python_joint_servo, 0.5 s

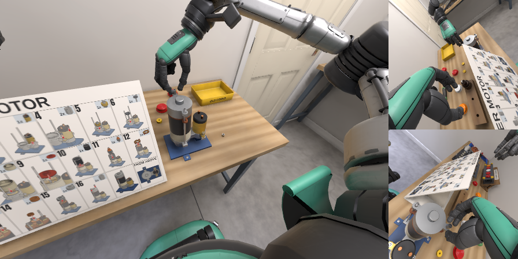R joints 114 53 -90 97 128 -76 -48, 469 -125 219, 0 0 -100, -4 100 0, 15, tips 15 32 124, 23 62 125, 6 62 125, -10 40 66, -21 40 59. L joints 106 50 -59 81 116 -99 -37, 495 212 337, 1 0 -100, -18 98 0, 41, tips 15 -19 124, 24 -75 126, 6 -75 126, -10 -40 66, -21 -39 59. Torso joints 233. Base. Camera 137 -34 422, 60 -30 -75, -39 -92 5
right.servo_j([1.989, 0.921, -1.575, 1.695, 2.238, -1.319, -0.834])
right.gripper.move(0.015)
right.move_thumb(0.015, 0.032, 0.124)
right.move_index(0.023, 0.062, 0.125)
right.move_middle(0.006, 0.062, 0.125)
right.move_ring(-0.010, 0.040, 0.066)
right.move_little(-0.021, 0.040, 0.059)
left.servo_j([1.852, 0.881, -1.036, 1.415, 2.024, -1.728, -0.645])
left.gripper.move(0.041)
left.move_thumb(0.015, -0.019, 0.124)
left.move_index(0.024, -0.075, 0.126)
left.move_middle(0.006, -0.075, 0.126)
left.move_ring(-0.010, -0.040, 0.066)
left.move_little(-0.021, -0.039, 0.059)
torso.move(0.233)
base.move(0.000, 0.000, 0.000)

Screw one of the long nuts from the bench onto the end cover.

right.servo_j([1.931, 0.538, -1.556, 1.246, 2.359, -1.953, -1.781])
right.move_thumb(0.015, 0.031, 0.124)
right.move_middle(0.006, 0.061, 0.125)
right.move_little(-0.021, 0.039, 0.060)
left.servo_j([1.852, 0.882, -1.036, 1.416, 2.025, -1.727, -0.644])
left.move_middle(0.006, -0.075, 0.125)
left.move_ring(-0.010, -0.041, 0.066)
left.move_little(-0.022, -0.039, 0.059)
